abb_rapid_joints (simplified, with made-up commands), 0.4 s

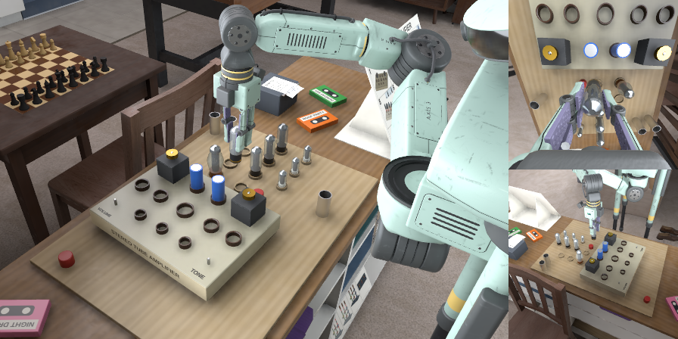R joints 74 113 -73 109 117 -97 -46, 640 -104 202, 0 0 -100, 100 -7 0, 28. Torso joints 603. Base. Camera 170 595 785, 40 -67 -62, -84 -54 4
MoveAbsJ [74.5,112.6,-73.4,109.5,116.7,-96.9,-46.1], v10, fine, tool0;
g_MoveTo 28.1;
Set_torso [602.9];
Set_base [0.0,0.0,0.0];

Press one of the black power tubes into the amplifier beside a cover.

MoveAbsJ [66.2,113.9,-68.4,114.0,120.8,-98.2,-31.4], v300, fine, tool0;
g_MoveTo 17.4;
Set_torso [604.3];
Set_base [-0.2,-0.1,0.0];
